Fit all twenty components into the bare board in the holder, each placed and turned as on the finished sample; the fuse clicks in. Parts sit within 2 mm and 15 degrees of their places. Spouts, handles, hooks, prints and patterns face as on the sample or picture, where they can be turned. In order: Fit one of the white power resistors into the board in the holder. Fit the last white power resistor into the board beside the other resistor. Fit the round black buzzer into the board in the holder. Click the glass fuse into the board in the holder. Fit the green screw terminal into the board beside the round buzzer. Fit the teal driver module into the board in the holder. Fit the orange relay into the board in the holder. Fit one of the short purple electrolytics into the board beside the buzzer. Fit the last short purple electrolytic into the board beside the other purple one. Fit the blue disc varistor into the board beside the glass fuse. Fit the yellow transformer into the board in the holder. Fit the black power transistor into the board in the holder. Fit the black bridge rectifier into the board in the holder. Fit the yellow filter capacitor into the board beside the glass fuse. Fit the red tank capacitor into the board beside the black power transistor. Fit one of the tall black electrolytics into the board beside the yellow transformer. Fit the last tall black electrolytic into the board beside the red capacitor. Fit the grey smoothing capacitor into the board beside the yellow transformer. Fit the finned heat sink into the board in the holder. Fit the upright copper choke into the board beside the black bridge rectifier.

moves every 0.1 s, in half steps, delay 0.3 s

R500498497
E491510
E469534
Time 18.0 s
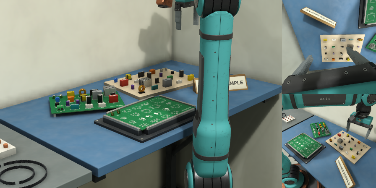C519 R540592714500600500436500423110

E442563
E425582
E428579
E450555
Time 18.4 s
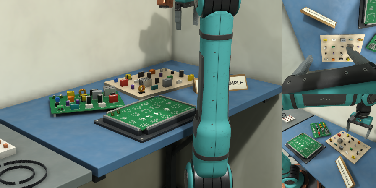C519 R540592714500600500436500423110

hold
hold
hold
hold
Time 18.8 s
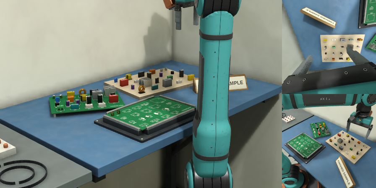C519 R540592714500600500436500423110

hold
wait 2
B492500500
B478500500
B465500500
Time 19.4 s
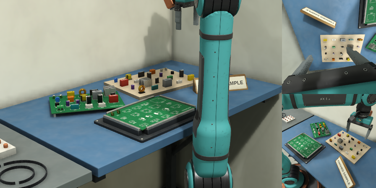C519 R540592714500600500436500423110

B464500500
B474500500
hold
hold
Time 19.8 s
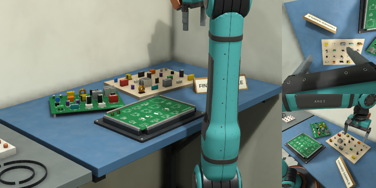C519 R550592706500600500436500423110

hold
hold
hold
hold
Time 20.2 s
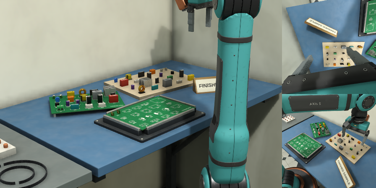C519 R551592705500600500436500423110

hold
R494504500500488500460
R487514500500474500460
R476536502500450500460
R466558505500430500460
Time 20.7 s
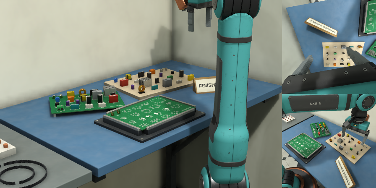C519 R551592705500600500436500423110

R459582507500414500460
R453598509500404500476
R450612508501400502500
R451620508500398502500
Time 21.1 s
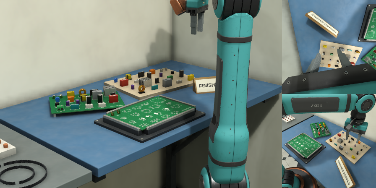C519 R547599706500600500463500407033

R452624507500402502500
R457620506500410500500
R465596504502428501500
R475566502502448501500
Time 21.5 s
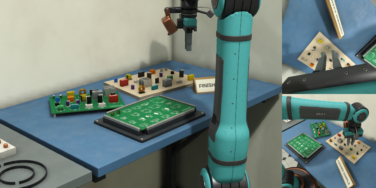C519 R539619708500600500521500402019

R486538501502470501500
R494522498
R498510499
hold
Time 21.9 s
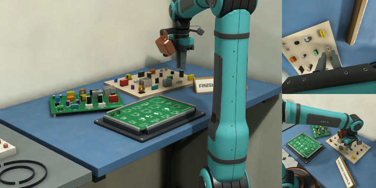C519 R533635709500600500558500419019

hold
hold
hold
hold
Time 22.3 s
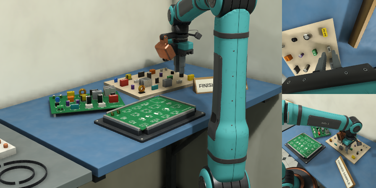C519 R532638709500600500561500421019

hold
R501496496
hold
R501496496
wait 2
R501508498
R501520498
R501530498
R500534497
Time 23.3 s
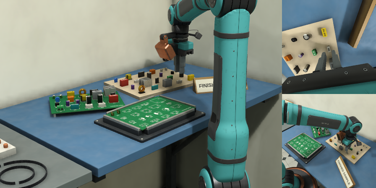C519 R532638709500600500561500421019

R500530497
R500526497
R500520497
R501516498
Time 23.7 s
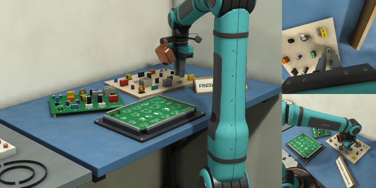C519 R533643709500600500561500421019

R501512498
hold
R498502499
hold
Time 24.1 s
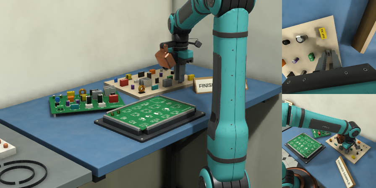C519 R533647709500600500561500421019

hold
hold
R501498498
R501500498
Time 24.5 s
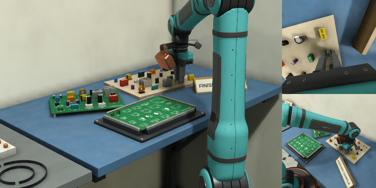C519 R532648709500600500561500421019

hold
R501498498500500500489
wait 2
R500498497
R500498497500500500497
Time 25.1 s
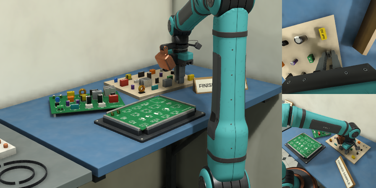C519 R533648709500600500561500421010

hold
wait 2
R500490497
R500480497
R500462497
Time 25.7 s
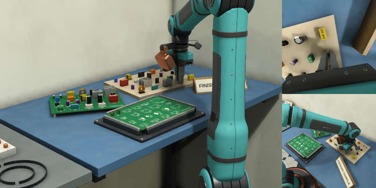C519 R533648709500600500561500421010

R499446494
R499436479
R493436457
R487448422500498500500
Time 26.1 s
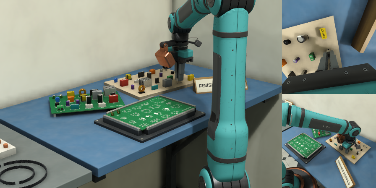C519 R532643709500600500561500421010

R479466390500496500500
R474482364500494500500
R473492349500494500500
R473496342500494500500
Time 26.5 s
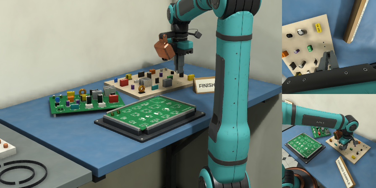C519 R530634698500600500562500421010

R470498341499494502500
R471498341499494502500
R471498339499494502500
R471498340499494502500
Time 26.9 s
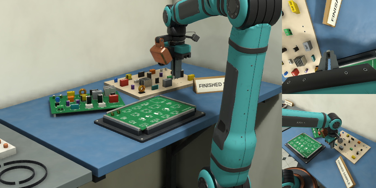C519 R525633672500600501565500424010

R471498342499494502500
R473500347497494500500
R473502354497494500500
R478504365499494501500
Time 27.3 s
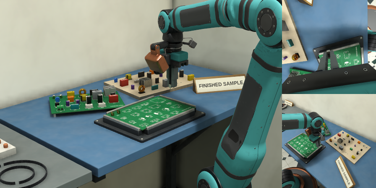C519 R520633645500600501567501426010

R479508376
R481510390499496501500
R483510411
R487510436
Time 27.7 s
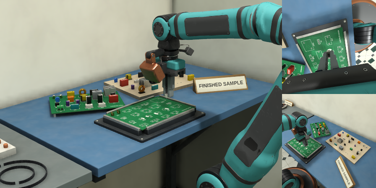C519 R516634621500600501570500428010

R493506465
hold
hold
hold
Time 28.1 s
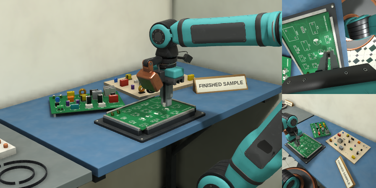C519 R514636609500600501571500429010

hold
hold
hold
R499500501
R497500503
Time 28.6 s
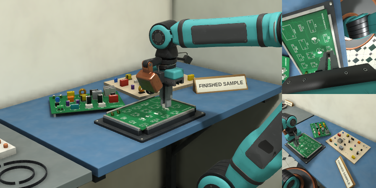C519 R514636608500600500570500429010

hold
hold
R500500500500498500500
hold
hold
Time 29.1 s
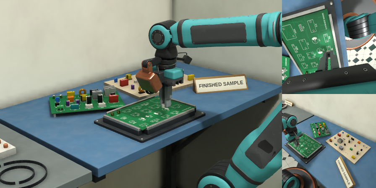C519 R513636608500600500570500429010

R499508499
R499518499
R499526499
R500528500
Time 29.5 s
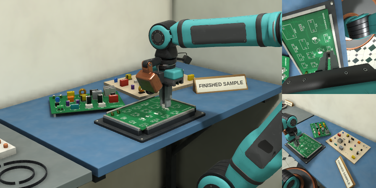C519 R513636608500600500571500430010

R500524500
R500520500
R500516500
R500512500
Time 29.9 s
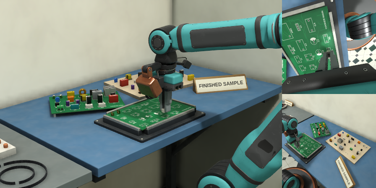C519 R513641608500600500571500430010

R500510500
R500506500
R500504500
hold
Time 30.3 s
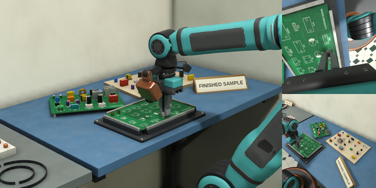C519 R513644608500600500571500430010

hold
R500500500500500500507
hold
hold
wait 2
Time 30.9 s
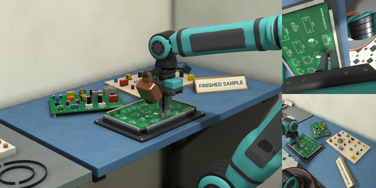C519 R513644608500600500571500430010

hold
R500474500
R500452503
R496450516
R491466537500502500503
R483480568500504500500
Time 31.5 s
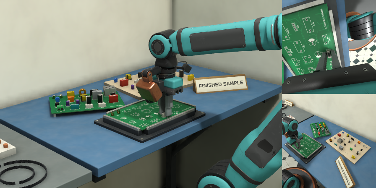C519 R513641608500600500571500430017

R476488598
R471492623500504500500
R467498636500506500500
R467500643501506499500
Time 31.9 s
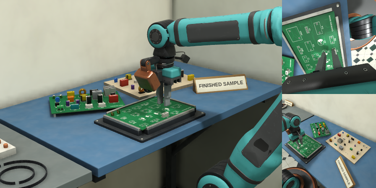C519 R511636618499600500570500429020

R467500645501506499500
R468500645
R468500644501504499500
R467500646503504500500
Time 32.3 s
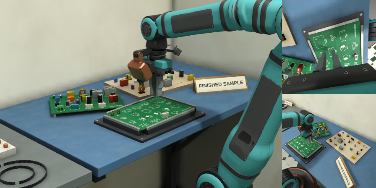C519 R505636642500600499568500426020

R467498645503506500500
R468498645501506501500
R467498644500506500500
R467502643
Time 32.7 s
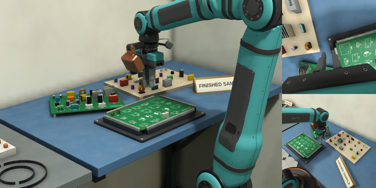C519 R499636667500600500566500425020

R467504642503506500500
R469510635
R471514624503504500500
R477516599
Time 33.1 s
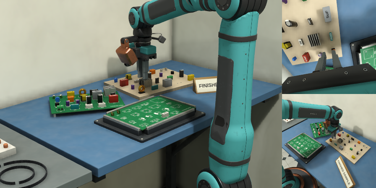C519 R494636692500600499563499423020

R484514572500502500500
R492508539
R496502515502502501500
R499500502
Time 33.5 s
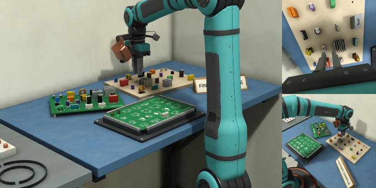C519 R489639710500600499562499421020

hold
hold
hold
hold
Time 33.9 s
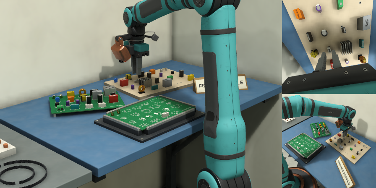C519 R489640713500600500561500421020

R501496496
hold
R501496496
R501496496
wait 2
R500510497
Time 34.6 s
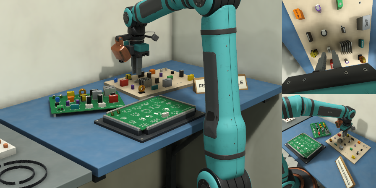C519 R489640712500600500561500421020

R500524497
R500532497
R501530498
R501524498
R501520498
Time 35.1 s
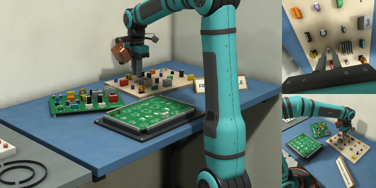C519 R489642712500600500561500421020

R500514497
R500508497
hold
hold
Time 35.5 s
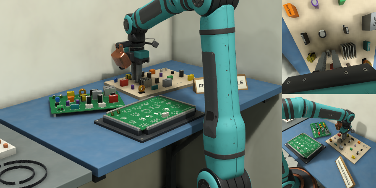C519 R489647712500600500561500421020

R501498498500500500488
hold
hold
hold
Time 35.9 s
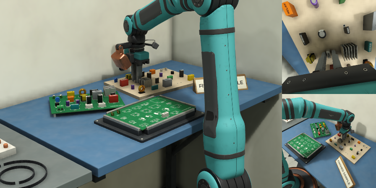C519 R489648712500600500561500421010

R501498498501500498497
R500498497501500498497
R500498497500500500497
hold
hold
